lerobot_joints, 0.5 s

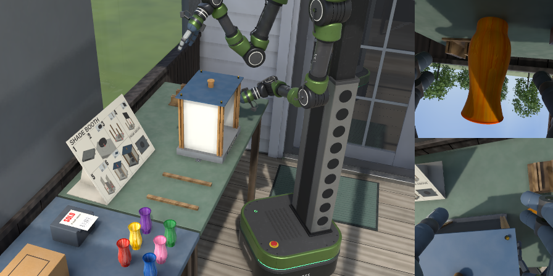R joints 4 11 139 25 -103 131, 525 -233 1254, 39 -20 -90, -60 -79 -9, 80, tips 0 -49 146, 12 48 146, -12 48 147. L joints -83 -2 80 -68 -71 -14, 293 -240 930, 51 -70 -50, 79 61 -4, 111, tips 0 65 146, 12 -63 147, -12 -64 147. Torso joints 790. Base. Camera 1023 1828 2123, -24 -80 -54, -96 28 1
{"right_j1.pos": 4.3, "right_j2.pos": 11.4, "right_j3.pos": 138.7, "right_j4.pos": 24.9, "right_j5.pos": -102.8, "right_j6.pos": 130.7, "right_grip.pos": 63, "right_thumb_x.pos": 0.0, "right_thumb_y.pos": -49.0, "right_thumb_z.pos": 145.8, "right_index_x.pos": 11.5, "right_index_y.pos": 47.9, "right_index_z.pos": 146.4, "right_middle_x.pos": -11.5, "right_middle_y.pos": 48.3, "right_middle_z.pos": 146.8, "left_j1.pos": -83.1, "left_j2.pos": -2.1, "left_j3.pos": 79.7, "left_j4.pos": -68.5, "left_j5.pos": -70.6, "left_j6.pos": -13.7, "left_grip.pos": 88, "left_thumb_x.pos": 0.0, "left_thumb_y.pos": 65.0, "left_thumb_z.pos": 145.7, "left_index_x.pos": 11.5, "left_index_y.pos": -63.3, "left_index_z.pos": 146.8, "left_middle_x.pos": -11.5, "left_middle_y.pos": -63.8, "left_middle_z.pos": 146.5, "t1.pos": 789.7, "forward.pos": 0.0, "left.pos": 0.0, "turn_left.pos": 0.0}

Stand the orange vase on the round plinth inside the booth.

{"right_j1.pos": 12.8, "right_j2.pos": 17.6, "right_j3.pos": 135.5, "right_j4.pos": 24.8, "right_j5.pos": -101.2, "right_j6.pos": 132.3, "right_grip.pos": 64, "right_thumb_x.pos": 0.0, "right_thumb_y.pos": -49.6, "right_thumb_z.pos": 145.7, "right_index_x.pos": 11.5, "right_index_y.pos": 48.2, "right_index_z.pos": 146.4, "right_middle_x.pos": -11.5, "right_middle_y.pos": 48.6, "right_middle_z.pos": 146.7, "left_j1.pos": -78.2, "left_j2.pos": 2.2, "left_j3.pos": 71.0, "left_j4.pos": -76.0, "left_j5.pos": -62.6, "left_j6.pos": -8.7, "left_grip.pos": 88, "left_thumb_x.pos": 0.0, "left_thumb_y.pos": 65.3, "left_thumb_z.pos": 145.6, "left_index_x.pos": 11.5, "left_index_y.pos": -63.6, "left_index_z.pos": 146.8, "left_middle_x.pos": -11.5, "left_middle_y.pos": -63.7, "left_middle_z.pos": 147.0, "t1.pos": 789.7, "forward.pos": 0.2, "left.pos": 0.0, "turn_left.pos": 0.0}
